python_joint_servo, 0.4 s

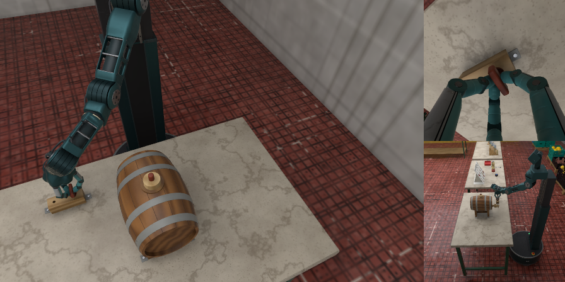R joints 38 47 42 -40 -101 -73, 441 -377 77, 0 -4 -100, 85 52 -2, 6, tips 0 -7 150, 17 10 152, -7 4 149. Torso joints 676. Base. Camera 1112 -175 1015, -57 30 -76, 40 92 6
arm.servo_j([0.666, 0.826, 0.733, -0.692, -1.768, -1.276])
arm.gripper.move(0.006)
arm.move_thumb(0.000, -0.007, 0.150)
arm.move_index(0.017, 0.010, 0.152)
arm.move_middle(-0.007, 0.004, 0.149)
torso.move(0.676)
base.move(0.000, 0.000, 0.000)

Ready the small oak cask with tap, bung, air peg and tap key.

arm.servo_j([0.660, 0.797, 0.984, -0.707, -1.907, -1.455])
arm.gripper.move(0.000)
arm.move_thumb(0.000, 0.003, 0.144)
arm.move_index(-0.005, -0.002, 0.139)
arm.move_middle(0.008, -0.004, 0.139)
